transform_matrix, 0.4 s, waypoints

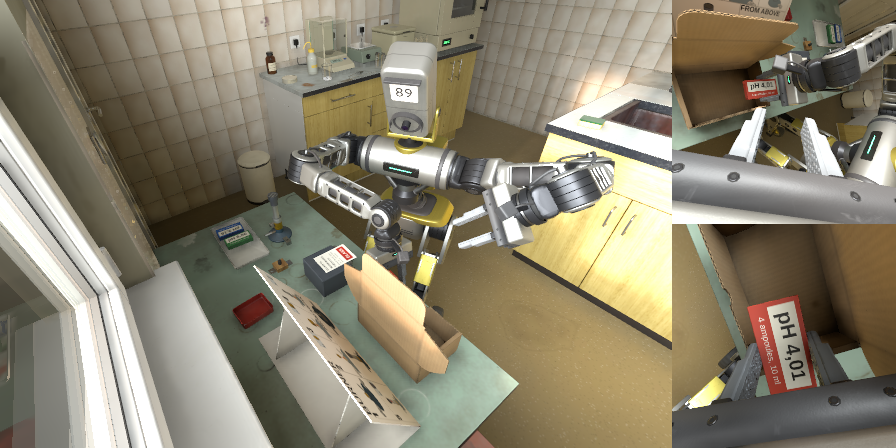R 434 117 128, 12 21 -97, 86 -50 0, 49. L 435 255 363, 0 -71 -71, -71 -50 50, 40. Base. Camera 1022 307 831, -66 -40 -63, -49 87 -4
right matrix: 0.489 0.863 0.124 0.434 0.836 -0.505 0.215 0.117 0.248 -0.001 -0.969 0.128; gripper: 0.049
left matrix: 0.705 -0.709 0.001 0.435 -0.502 -0.500 -0.706 0.255 0.501 0.497 -0.709 0.363; gripper: 0.040
base: 0.000 0.000 0.000

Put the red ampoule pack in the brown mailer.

right matrix: 0.404 0.908 0.112 0.475 0.878 -0.419 0.231 0.169 0.256 0.005 -0.967 0.124; gripper: 0.047
left matrix: 0.705 -0.709 0.001 0.435 -0.502 -0.499 -0.706 0.255 0.501 0.498 -0.708 0.363
